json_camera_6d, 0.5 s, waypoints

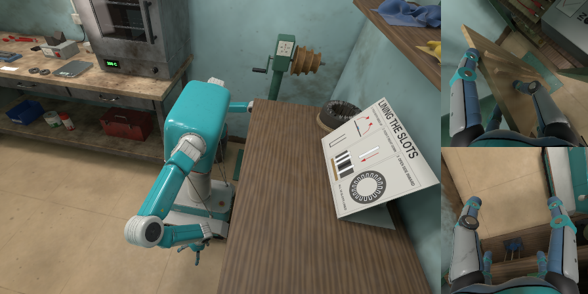R -131 493 1052, -27 63 72, 93 -3 37, 126, tips 0 -73 123, 72 0 123, 0 72 123, -72 0 123. L 327 -122 1589, 49 71 50, -27 67 -69, 3, tips 0 5 122, 75 0 122, 0 -12 122, -84 0 118. Base. Camera 1605, 3 -71 -71
{"right": {"position": [-0.131, 0.493, 1.052], "rotation": [-0.258, -0.772, 0.581, 0.927, -0.029, 0.373], "gripper": 0.126, "thumb": [0.000, -0.073, 0.123], "index": [0.072, 0.000, 0.123], "middle": [0.000, 0.072, 0.123], "ring": [-0.072, 0.000, 0.123]}, "left": {"position": [0.327, -0.122, 1.589], "rotation": [0.827, -0.206, -0.524, -0.269, 0.674, -0.689], "gripper": 0.003, "thumb": [0.000, 0.005, 0.122], "index": [0.075, 0.000, 0.122], "middle": [0.000, -0.012, 0.122], "ring": [-0.084, 0.000, 0.118]}, "base": [0.000, 0.000, 0.000]}

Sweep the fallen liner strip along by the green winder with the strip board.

{"right": {"position": [-0.131, 0.493, 1.052], "rotation": [-0.258, -0.772, 0.581, 0.928, -0.030, 0.372], "gripper": 0.126, "thumb": [0.000, -0.073, 0.123], "index": [0.072, 0.000, 0.123], "middle": [0.000, 0.072, 0.123], "ring": [-0.072, 0.000, 0.123]}, "left": {"position": [0.453, -0.101, 1.573], "rotation": [0.799, -0.254, -0.546, -0.249, 0.687, -0.683], "gripper": 0.000, "thumb": [0.000, -0.019, 0.104], "index": [0.075, 0.000, 0.122], "middle": [0.000, 0.022, 0.093], "ring": [-0.084, 0.000, 0.118]}, "base": [0.000, 0.000, 0.001]}
